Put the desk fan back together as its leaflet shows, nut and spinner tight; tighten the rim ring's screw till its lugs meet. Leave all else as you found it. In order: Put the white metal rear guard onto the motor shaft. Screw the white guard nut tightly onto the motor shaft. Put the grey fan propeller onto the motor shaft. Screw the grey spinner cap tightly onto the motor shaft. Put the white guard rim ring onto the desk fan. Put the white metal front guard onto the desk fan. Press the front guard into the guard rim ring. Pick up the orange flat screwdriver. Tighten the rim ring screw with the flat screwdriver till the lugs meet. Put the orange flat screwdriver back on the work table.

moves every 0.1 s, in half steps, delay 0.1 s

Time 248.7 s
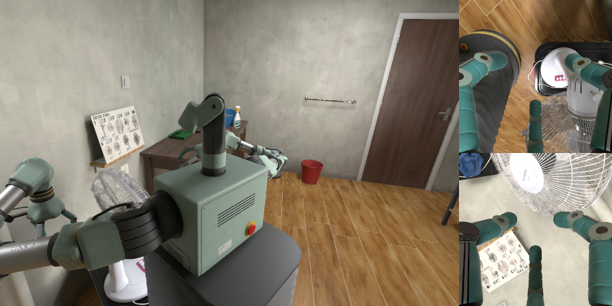C520 R448612511417555492451422462052t500466647i529517647m471517647e562606520 L361636407500600500405500530080t500548647i541476647m458476646e364599340

R501440498e495446502 L501440498e498444504
R501444498e495450502 L501444498e501448503
R503442499e495448502 L501442498e500448504
R503444499e496450500 L501444498e500448504
R503442499e497448501 L503442499e500446504
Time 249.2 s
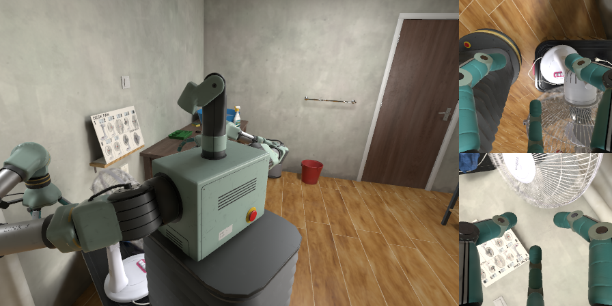C520 R448600511417555492451422462052t500466647i529517647m471517647e562594520 L361624407500600500405500530080t500548647i541476647m458476646e364587340

R501444498e496448500 L503444499e501448503
R501442498e495446502 L503444499e501446503
R502446496e496448500 L501446498e501448503
R502452496e498450499 L501452498e501454503
R502460496e498460499 L501460498e501464503
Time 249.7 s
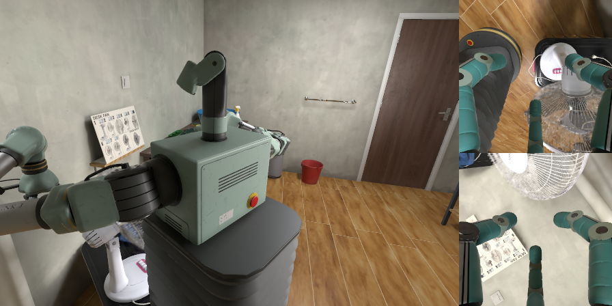C520 R448589511417555492451422462052t500466647i529517647m471517647e562583520 L361613407500600500405500530080t500548647i541476647m458476646e364576340

R501472498e498472499 L501472498e501476503
hold
hold
hold
L503494499
